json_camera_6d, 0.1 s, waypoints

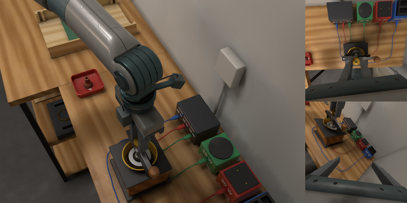R 26 313 598, 54 -6 84, 84 5 -53, 128. L -32 99 727, -2 59 80, 52 70 -50, 27. Camera 831, 2 -59 -80
{"right": {"position": [0.026, 0.313, 0.598], "rotation": [0.015, -0.997, -0.075, 0.845, 0.053, -0.533], "gripper": 0.128}, "left": {"position": [-0.032, 0.099, 0.727], "rotation": [0.855, -0.404, 0.324, 0.517, 0.696, -0.498], "gripper": 0.027}}

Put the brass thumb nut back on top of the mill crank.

{"right": {"position": [0.026, 0.313, 0.599], "rotation": [0.015, -0.997, -0.075, 0.844, 0.053, -0.533], "gripper": 0.128}, "left": {"position": [-0.032, 0.099, 0.727], "rotation": [0.998, 0.066, -0.016, -0.063, 0.803, -0.593], "gripper": 0.000}}
